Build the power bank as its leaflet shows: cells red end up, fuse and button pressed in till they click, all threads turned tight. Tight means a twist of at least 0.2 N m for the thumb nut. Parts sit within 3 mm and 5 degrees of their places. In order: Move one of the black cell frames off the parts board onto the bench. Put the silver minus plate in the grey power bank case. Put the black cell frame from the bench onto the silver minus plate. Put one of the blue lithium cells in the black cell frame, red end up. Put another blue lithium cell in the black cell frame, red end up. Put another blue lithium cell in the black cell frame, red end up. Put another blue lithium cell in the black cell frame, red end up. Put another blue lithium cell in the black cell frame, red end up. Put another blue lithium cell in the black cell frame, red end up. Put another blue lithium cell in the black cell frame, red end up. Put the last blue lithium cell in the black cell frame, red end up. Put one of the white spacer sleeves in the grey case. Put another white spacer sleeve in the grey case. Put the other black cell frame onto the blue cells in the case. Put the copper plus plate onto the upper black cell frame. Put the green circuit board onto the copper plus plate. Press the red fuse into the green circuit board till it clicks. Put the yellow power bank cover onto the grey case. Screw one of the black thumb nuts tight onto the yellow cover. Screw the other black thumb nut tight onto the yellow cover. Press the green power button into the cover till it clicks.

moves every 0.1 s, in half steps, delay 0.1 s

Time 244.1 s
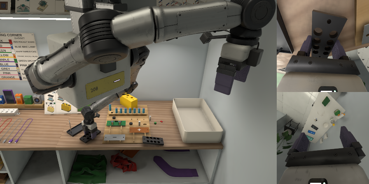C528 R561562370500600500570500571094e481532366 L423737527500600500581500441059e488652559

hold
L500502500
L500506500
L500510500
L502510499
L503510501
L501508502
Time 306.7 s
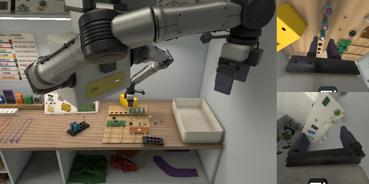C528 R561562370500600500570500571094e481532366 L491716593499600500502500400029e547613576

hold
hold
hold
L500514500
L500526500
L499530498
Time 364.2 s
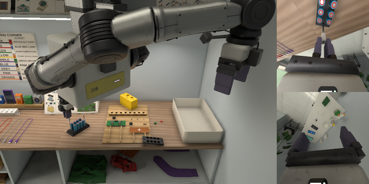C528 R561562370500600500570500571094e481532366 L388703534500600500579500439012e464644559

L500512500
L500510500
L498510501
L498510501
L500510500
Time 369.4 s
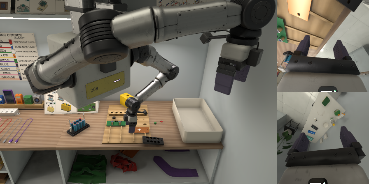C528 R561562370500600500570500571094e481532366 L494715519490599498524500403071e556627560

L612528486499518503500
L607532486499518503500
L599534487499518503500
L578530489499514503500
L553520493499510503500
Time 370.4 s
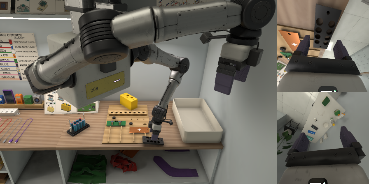C528 R561562370500600500570500571094e481532366 L530725514486599499503500400071e568616555

L500516500
L500532500
L500538500
L502536499
L500530500e500522482
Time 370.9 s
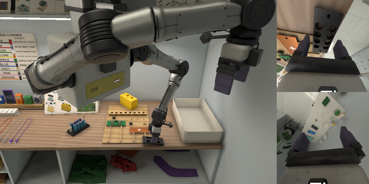C528 R561562370500600500570500571094e481532366 L530733514486599499503500400071e567621552

L498524501
L499514498
L498508501502500499500
L500504500
hold
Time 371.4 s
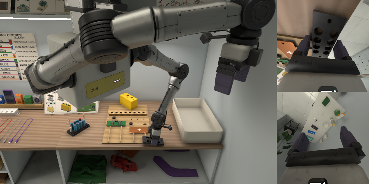C528 R561562370500600500570500571094e481532366 L530736514486599500503500400071e567624550

hold
L500500500500500500460
L500500500500500500460
L500500500500500500460
hold
L500500500500500500460
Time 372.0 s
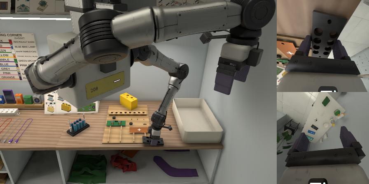C528 R561562370500600500570500571094e481532366 L530736514486599500503500400060e567624550

L500500500500500500490
L500500500500500500490
L500500500500500500490
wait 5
L497480499
L492458502500498500500
L471442508499494498500
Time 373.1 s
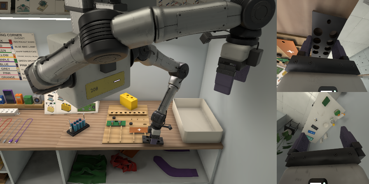C528 R561562370500600500570500571094e481532366 L529732514486599500503500400059e568621552

L443434516499490498500
L421436520501486497500
L412444521501482497500
L404456522499482498500
L397468523499482498500
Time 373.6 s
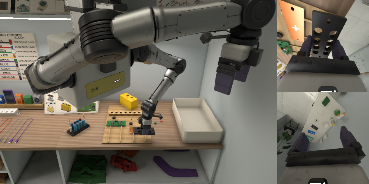C528 R561562370500600500570500571094e481532366 L509717519489599498516500401059e563618560

L394478525501480497500
L394486525501480497500
L395490527501480497500
L393490528501480497500
L392488526501480497500e431548510
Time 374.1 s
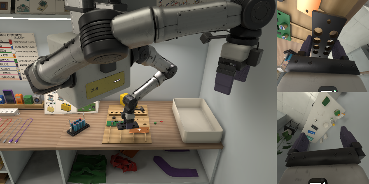C528 R561562370500600500570500571094e481532366 L482713526492600497534500406059e548630565

L394488525503480496500
L396490524503480496500
L393490528502480499500
L393488528502480499500
L395488527502480499500
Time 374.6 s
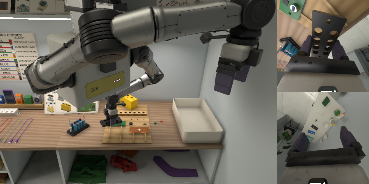C528 R561562370500600500570500571094e481532366 L454710533495600497551500414059e527640568

L395490527503480496500e407522507
L393490528503480496500e403518504
L392488526501480497500e403512504
L394488525502480499500
L395490527504480498500
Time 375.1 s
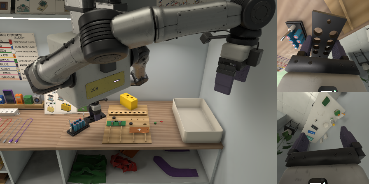C528 R561562370500600500570500571094e481532366 L426707540498600498566500425059e501643570

L395494527504480498500
L396496526502480499500
L403500525502482499500
L426506518502486499500e430498482
L450510512503490501500e455502483
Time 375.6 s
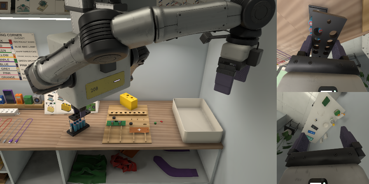C528 R561562371500600500570500571094e481532366 L400707546500600499578500437059e477642567

L479510506
hold
L500500500500500500500
hold
hold
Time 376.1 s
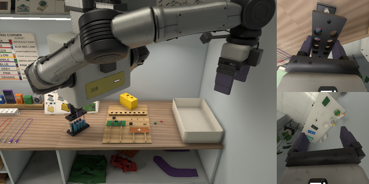C528 R561562370500600500570500571094e481532366 L398708547500600500579500439059e475642566

L500504500
L500508500
L501512497
L500510500
L500510500
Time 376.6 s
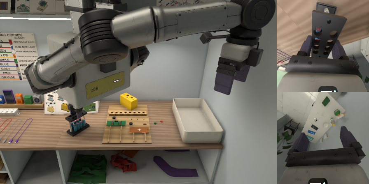C528 R561562370500600500570500571094e481532366 L398710547500600500579500439059e475642566

L500510500
L502512499
L500512500
L500512500
L500510500
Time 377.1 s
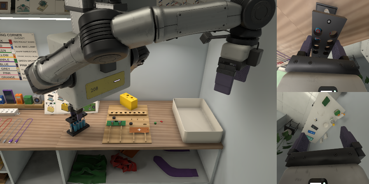C528 R561562370500600500570500571094e481532366 L398713547500600500579500439059e474643564

L502510499
L500510500
L500512500
L500512500
L500512500
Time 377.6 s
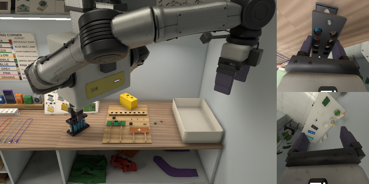C528 R561562370500600500570500571094e481532366 L398716547500600500579500439059e474644563

L500510500
L500510500
L500510500
L500510500
L498510501
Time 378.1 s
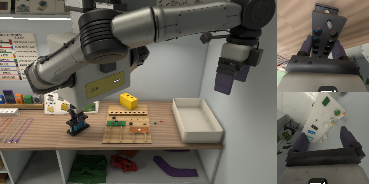C528 R561562370500600500570500571094e481532366 L398719547500600500579500439059e473645562

L500510500
L500510500
L500510500
L500510500
L500512500
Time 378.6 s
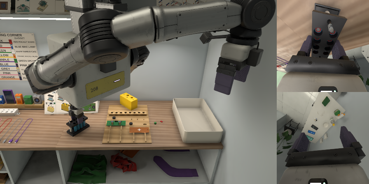C528 R561562370500600500570500571094e481532366 L398722547500600500579500439059e473646561

L500512500
L500510500
L500506500500500500510
L500504500500500500508
hold
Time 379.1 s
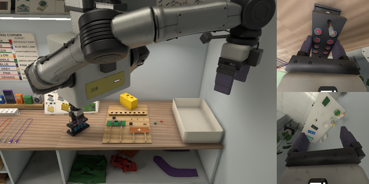C528 R561562370500600500570500571094e481532366 L398724547500600500579500439059e472646560

hold
hold
hold
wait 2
L500482500
L504462500
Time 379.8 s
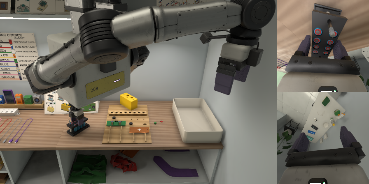C528 R561562370500600500570500571094e481532366 L398723547500600500579500439067e472646561

L518438500500504500500e530488527
L538428499500510500504e549486534
L569442498500516500500e572488535
L595468496499522498500e592494530
L610494495499524498500e602500520
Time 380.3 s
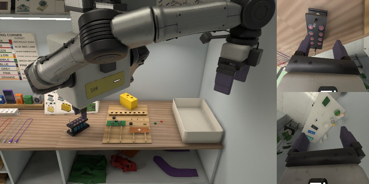C528 R561563371500600500570500571094e481532366 L411709547500600500572500431067e487643569

L612508494500526500500
L612516494500526500500
L612518494499526498500
L610516495499526498500
L610516495500526500500
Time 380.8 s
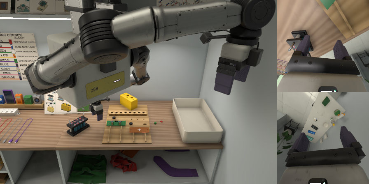C528 R561562370500600500570500571094e481532366 L440712545500600500554500416071e514641571

L613516496500526500500e599478492
L610518495500524500500e596474489
L610516495500524500500e589468490
L610516495500526500500e583462491
L610518495499526498500e578458489
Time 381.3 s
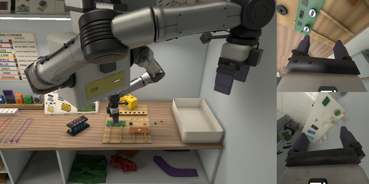C528 R561563370500600500570500571094e481532366 L469716544500600501533501405071e538633568

L608520496500524500500
L607528495500524500500
L606536495500524500500
L599542496500524500500
L590544496500522500500
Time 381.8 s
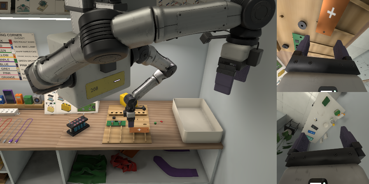C528 R561562370500600500570500571094e481532366 L497724543500600501511501401071e553624565

L570536496500516500500
L546526497500510500500
L522512500
L507504501
hold
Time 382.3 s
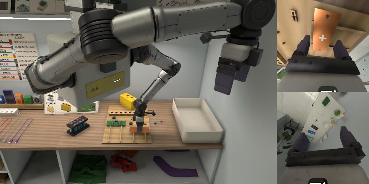C528 R561562370500600500570500571094e481532366 L508730542500600501503501400071e557622563

hold
hold
L500514500
L498526501
L498528501
L500524500
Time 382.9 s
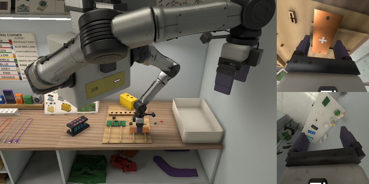C528 R561562370500600500570500571094e481532366 L507734542500600500503500400071e556625562

L501516502
L499508498
L500502500
hold
L501500502500500500460
L501500502500500500460
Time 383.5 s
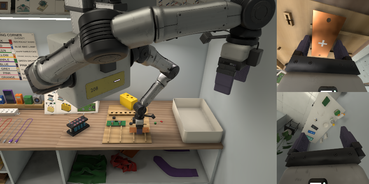C528 R561562370500600500570500571094e481532366 L507737542500600501503501400071e555627561

L500500500500500500460
hold
L500500500500500500460
L500500500500500500460
L500500500500500500490
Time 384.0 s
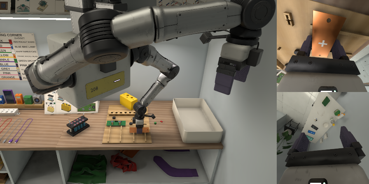C528 R561562370500600500570500571094e481532366 L507737542500600500503500400059e555627561

L500500500500500500490
L500500500500500500490
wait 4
L496478500
L489456501500498500500
L462442504500490500500
L429440502500484500500
